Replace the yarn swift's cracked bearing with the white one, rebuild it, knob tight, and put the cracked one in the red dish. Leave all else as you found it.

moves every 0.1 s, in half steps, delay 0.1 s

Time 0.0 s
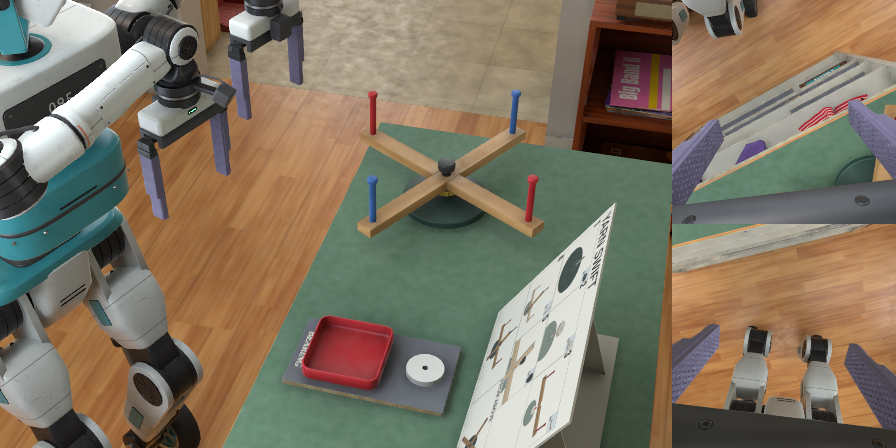C539 R444744570500600500439500421128e395695516 L471743637500600500561500579128e452683709

hold
B502500503
B506500511
B511500523
B517501535
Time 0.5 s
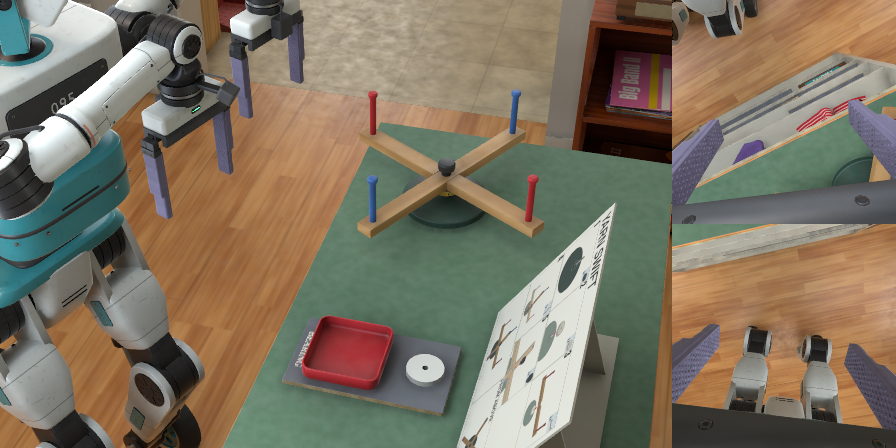C539 R447743571500600500442500418128e401695515 L472743639500600500558500581128e451683711

R502500501 B523501545
L501500503 B528501554
B531501561
B534502567
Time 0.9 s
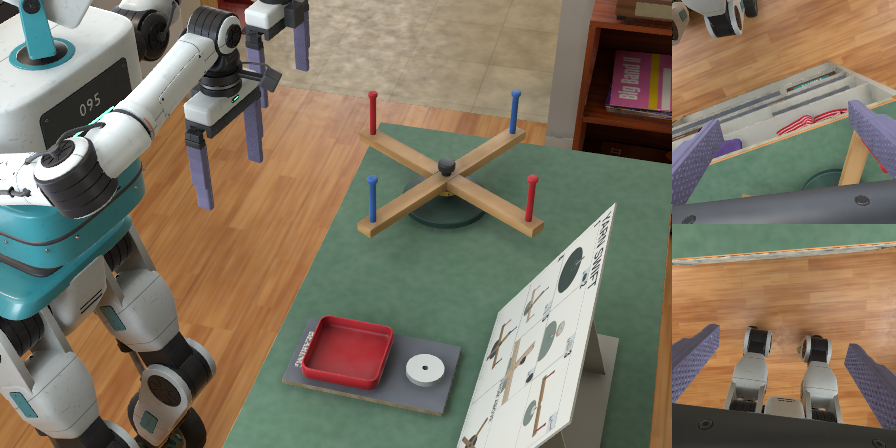C539 R461743577500600500454500411128e419695516 L476743648500600500547500588128e446683715

R501500503 B537503572
B538503576
B539503577
B538503577
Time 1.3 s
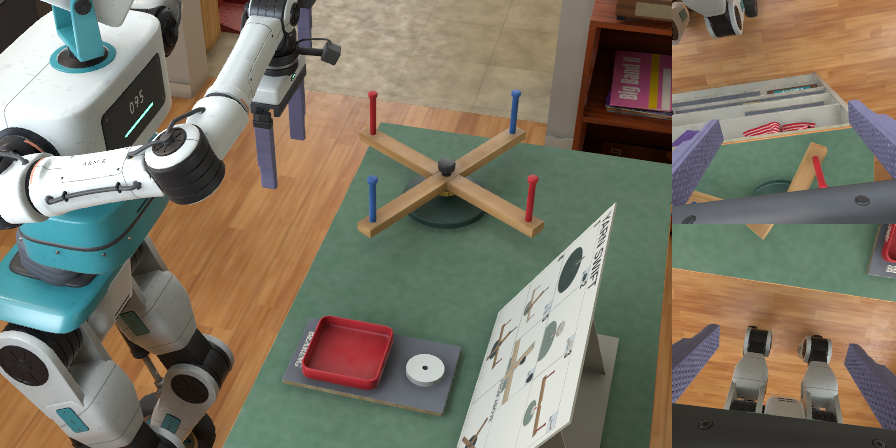C539 R484743595500600500478500403128e462695525 L480743666500600500523500597128e433683725

B537503574
B535502570
B532502564
B529501557
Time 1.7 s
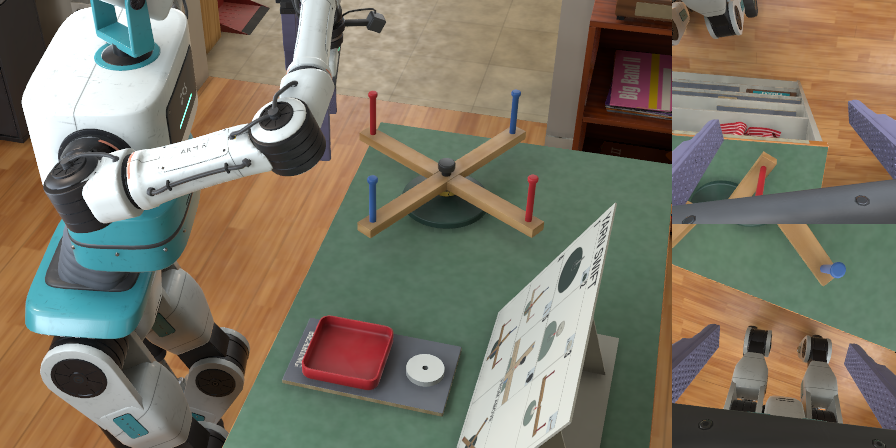C539 R497744611500600500497500400128e486695537 L480743681500600500503500600128e424683728

B525501549
B520501539
R499500497 B514501528
L498500499 B508500517
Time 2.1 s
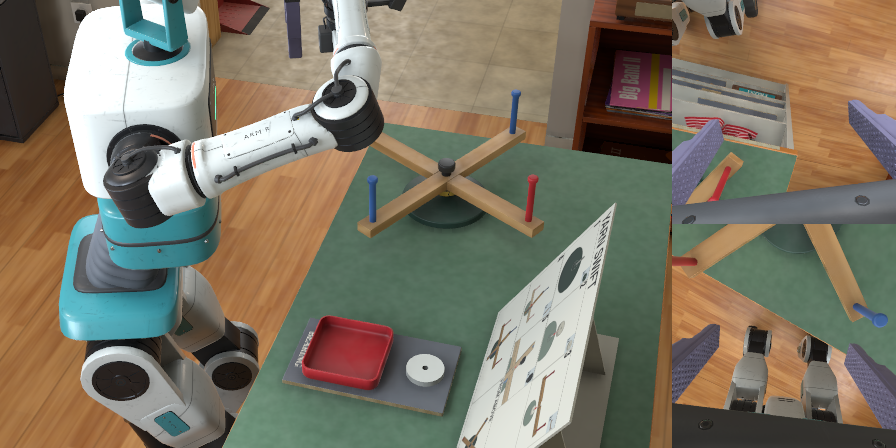C539 R506744625500600500512500401128e508695552 L478743692500600500489500599128e414683731

L501500498
hold
hold
L500500500
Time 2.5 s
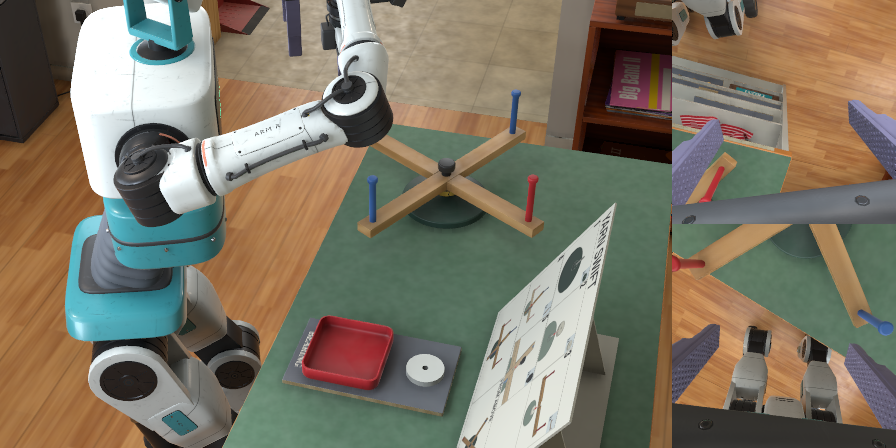C539 R506743626500600500513500401128e509695553 L478743692500600500488500599128e413683730

hold
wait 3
L498500504498498499500
L498500506498496499500
L497500507496494498500e488508502
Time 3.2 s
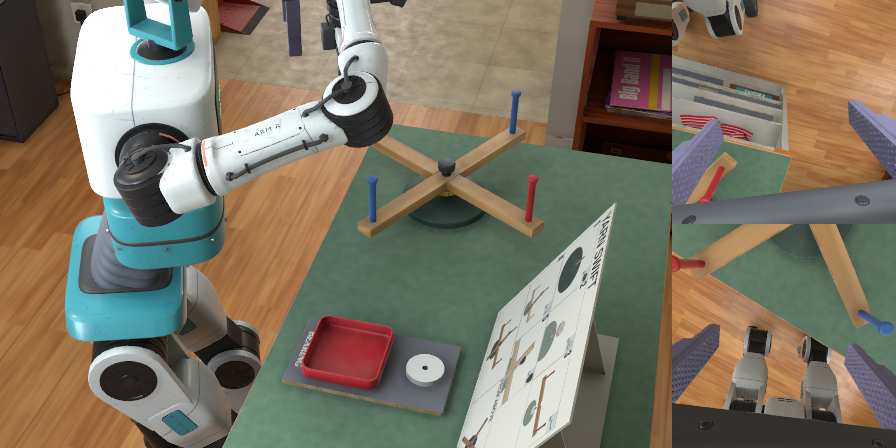C539 R506744626500600500513500401128e509695553 L478743692500600500487500599128e413684731

L496500509496494498500e485512504
L496500509494494498500e484518506
L495502511494492498500e483522508
L495504511493490497500e481528509
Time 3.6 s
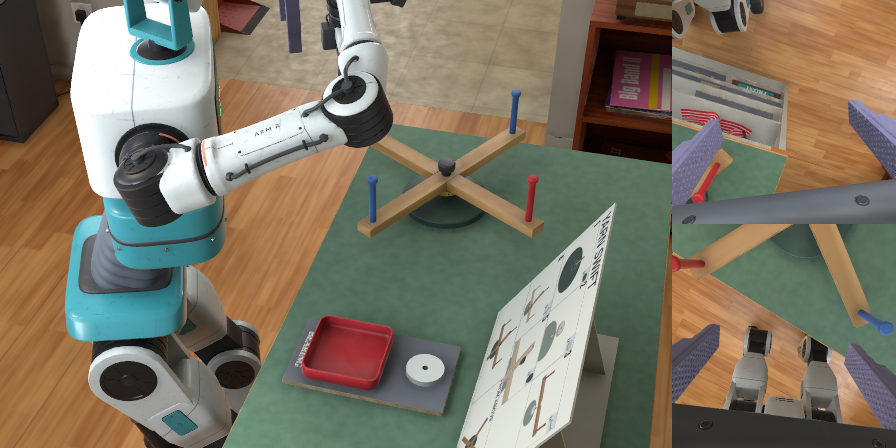C539 R506744626500600500513500401128e509695553 L477743694502600496482504598128e409688732

L493504510491490496500e483532508
L494504508490490498500e484534511
L497506507490492498500e489536510
L498510504490494498500e493540510
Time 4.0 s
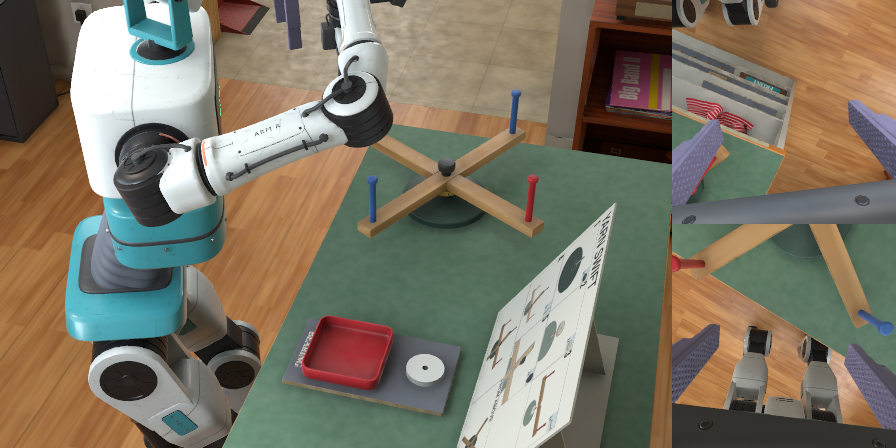C539 R506743626500600500513500401128e509695553 L475744697505599489474512596128e405696735

L498510499489494500500e497544512
L501510494487496499500e502546512
L504510491487498499500e509544510
L507510488489500500500e517546512
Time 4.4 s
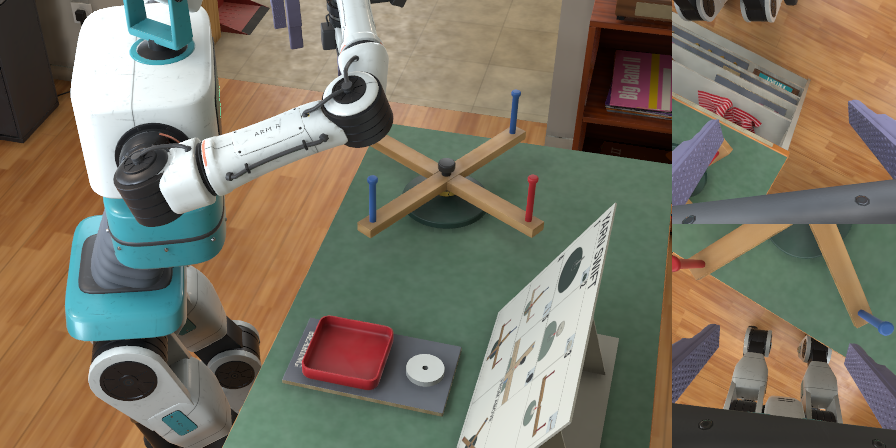C539 R506743626500600500513500401128e509695553 L476746696507598479471522593128e406706737

L509510484491504501500e526544511
L511510481494506499500e533538510
L511508479494506499500e533534510
L514504478496508500500e539530506
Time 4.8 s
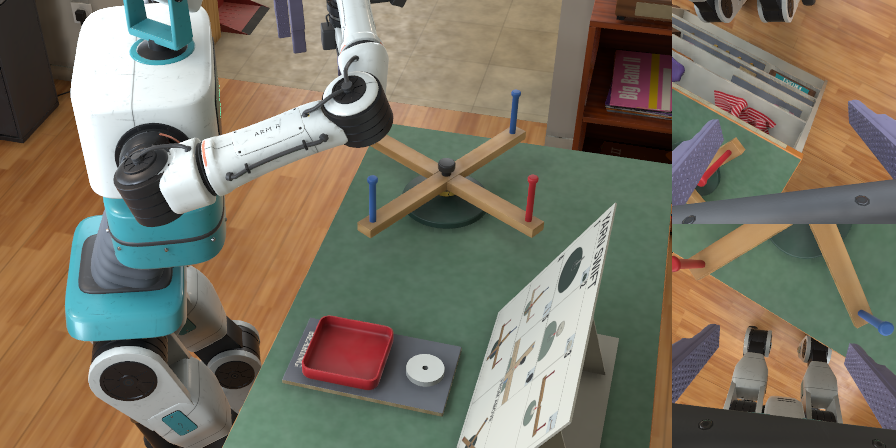C539 R506744626500600500513500401128e509695553 L478748692507596473474528592128e412715739

L514502478499510502500e546524505
Re499498502 L514500478501510503500e547514503
L514498478504510502500e546506498
Re499500502 L515494480506512501500e548498499
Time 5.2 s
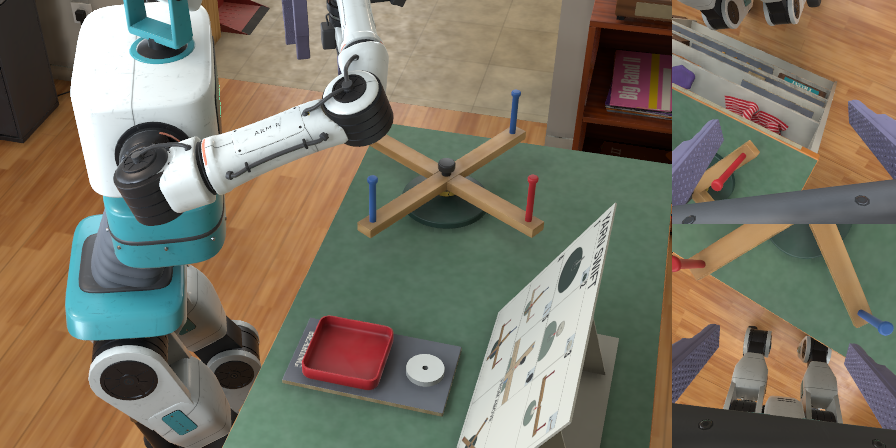C539 R506744626500600500513500401128e509695553 L480749688504596471479529593128e419718740

L514494482508512501500e544490495
L513492486511510500500e542486494
L512492488511508500500e540482493
L510492491513508501500e533478495
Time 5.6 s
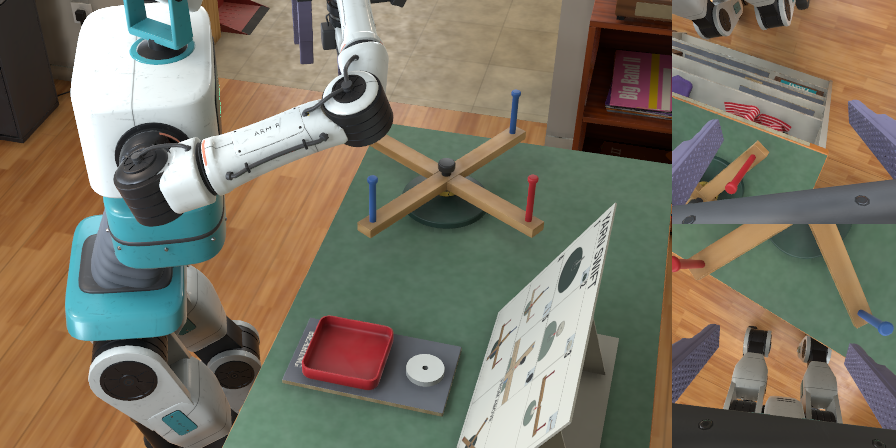C539 R506744626500600500513500401128e509695553 L484747684501598479488521597128e432715739

L509490495513506499500e527474494
L507490499513504499500e523472492
L506490501513504499500e521472492
L508490501513504499500e521474492
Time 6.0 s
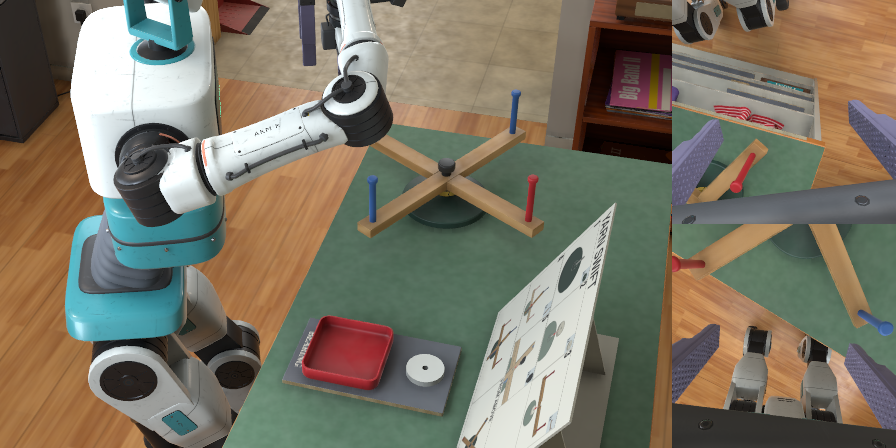C539 R506744626500600500513500401128e509695553 L486745683500599489492511599128e437709737

L506490502511502500500e517476492
L504492502509502499500e511482494
L503492503509502499500e509484495
L501494503e507486494
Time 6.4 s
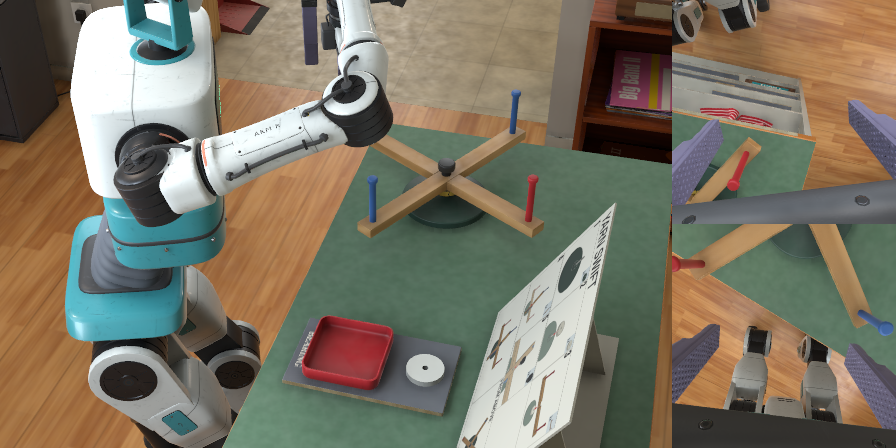C539 R506744626500600500513500401128e509695553 L487743683500600497494503600128e441705736

L502496501504500500500
hold
hold
R503502482500500500460e500492480 L517502486500502500460
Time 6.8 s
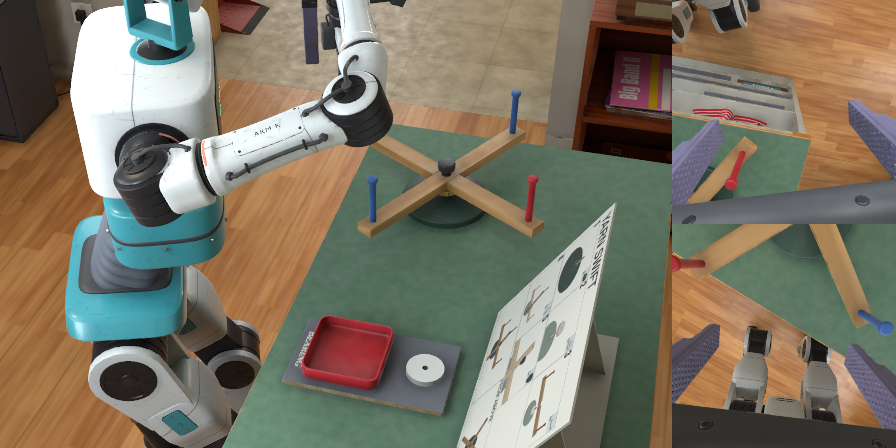C539 R506744626500600500513500401128e509695553 L487742684500600500494500600128e441704735

R508504460500500500460e499484456 L538506466500504500460
R517506431500502500460e502494429 L562510442500508500460
R523510407e501504407 L580514426500512500500
R525512396499502502461e491494396 L592516418501512498460
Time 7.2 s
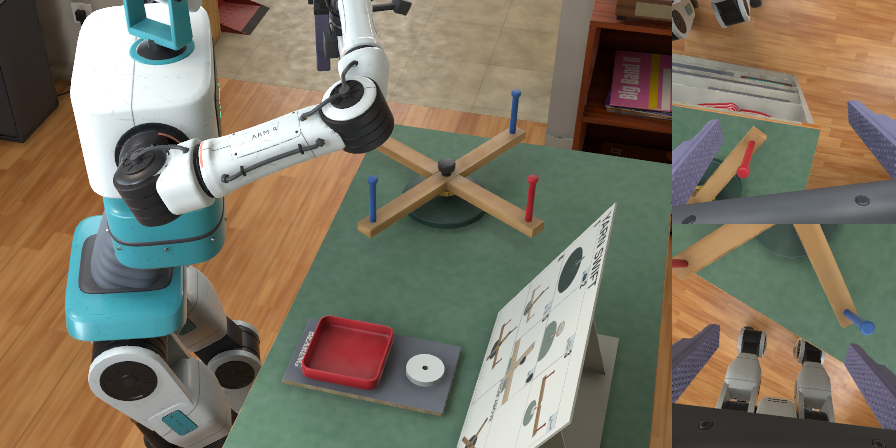C539 R508745615501600500512500401113e509694538 L497744675499600500499500600107e456700728

R524510393499504502500e482496394 L594516414499512497464
R524508395e481512398 L594514414499512497500
R524510395e477522403 L593516416499512497500
R524512393498502499500e469522406 L592520418499512497500
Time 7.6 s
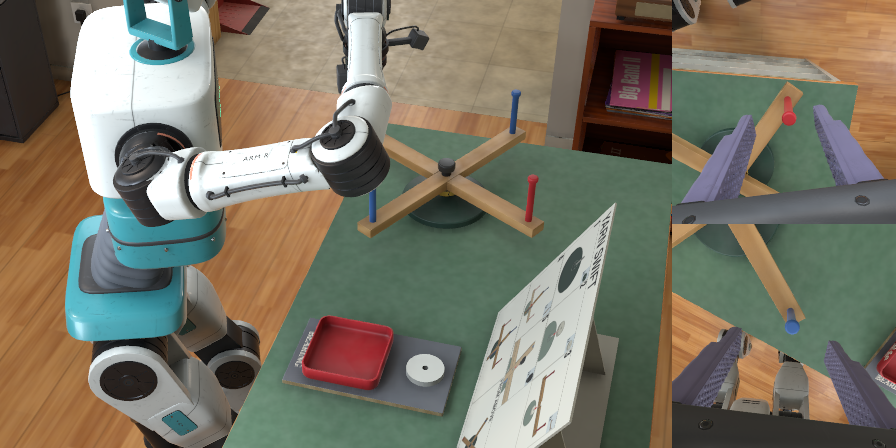C539 R513747594500600501510501401085e506694520 L515747658499600500507500600060e472697716

R524512393498504499500 L587524420499512497500
R524508399 L579534427499510497500
R521508411499502502500 L573546436499510497500
R515506435 L567554442499510497500
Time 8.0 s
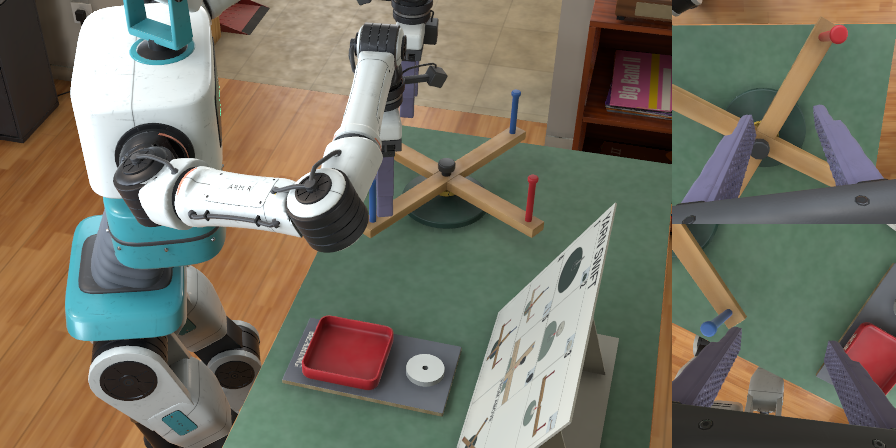C539 R519749568500600501508501400085e496701497 L536754639499600500516500599060e489700693

R510504461498502499500 L561554446499508497500
R505502483 L549542458499506497500
L533530473
L518514488500502496500
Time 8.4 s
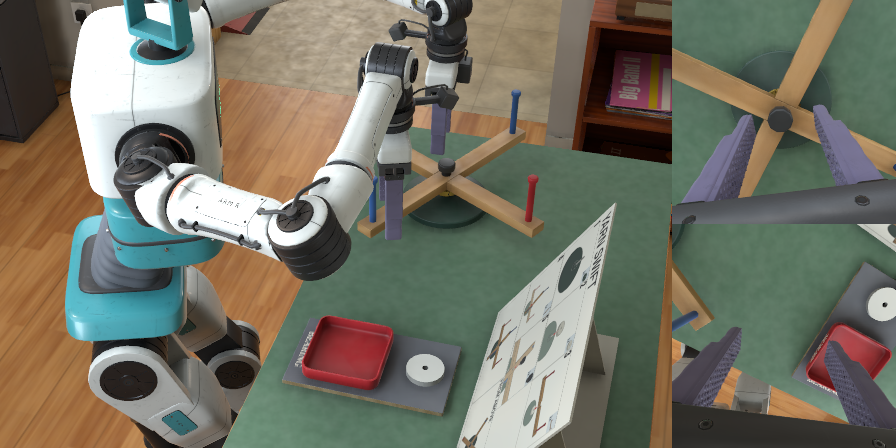C539 R521750561500600501507501400085e494703493 L546763629499600500521500598060e494704682

hold
hold
L500500500
L500502500500498500500
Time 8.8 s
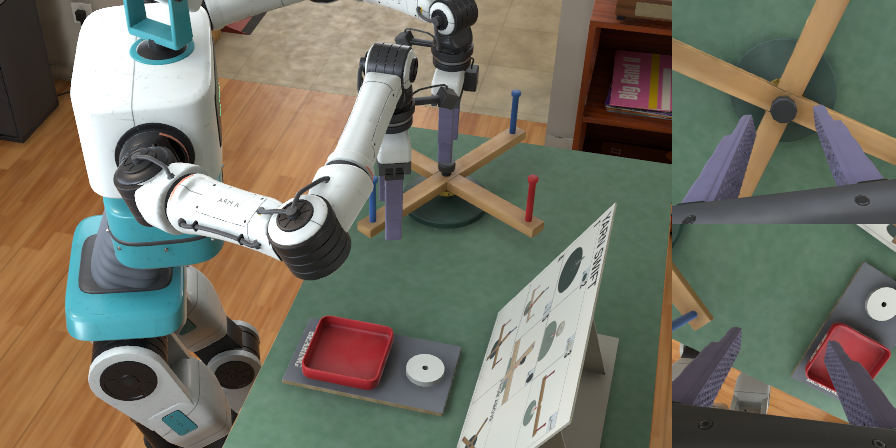C539 R521750561500600500507500400085e494703493 L549765628500600500522500597060e495705680

L500514500500486500500
L500528500500474500500
L502542501500472500500
L502550501500478500500
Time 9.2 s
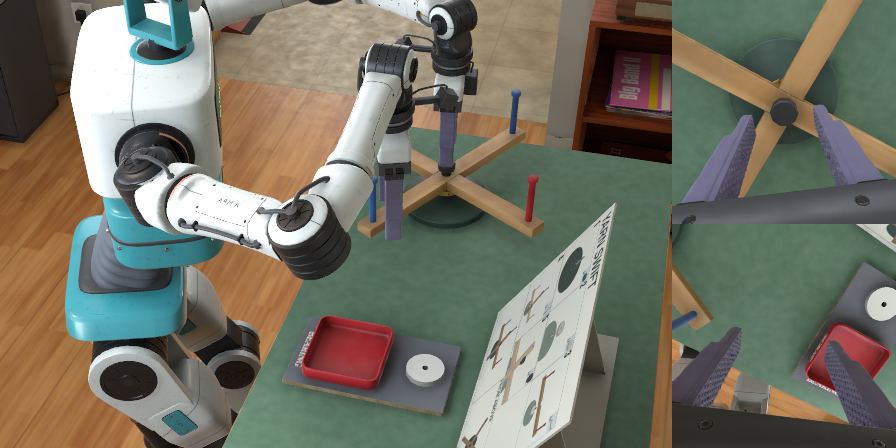C539 R521750561500600500507500400085e494703493 L549769628501600500510500600060e495708680

L500540500499488502500
L500522500
L500510500
hold
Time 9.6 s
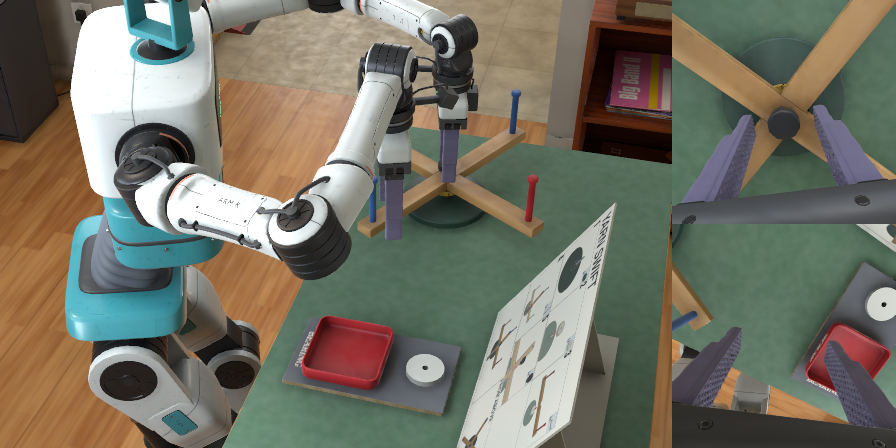C539 R521750561500600500507500400085e494703493 L549777628499600500502500600060e496711680

hold
L500500500501500498460
L500500500501500498460
L500500500500500500460
